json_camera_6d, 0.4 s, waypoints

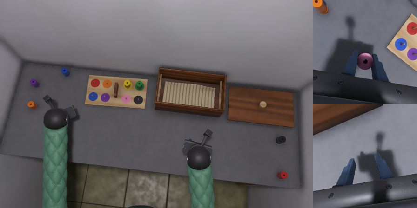R 172 170 1183, 10 -12 99, 97 25 -7, 44. L -408 37 1230, -16 -10 98, 93 -34 12, 29. Camera 1288, 1 -30 -95
{"right": {"position": [0.172, 0.170, 1.183], "rotation": [0.242, -0.961, -0.137, 0.965, 0.253, -0.068], "gripper": 0.044}, "left": {"position": [-0.408, 0.037, 1.230], "rotation": [-0.318, -0.937, -0.146, 0.935, -0.336, 0.116], "gripper": 0.029}}

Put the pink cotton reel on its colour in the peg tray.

{"right": {"position": [0.306, 0.225, 1.168], "rotation": [0.357, -0.922, -0.150, 0.920, 0.375, -0.114], "gripper": 0.044}, "left": {"position": [-0.315, 0.005, 1.241], "rotation": [-0.172, -0.976, -0.134, 0.981, -0.181, 0.064], "gripper": 0.026}}
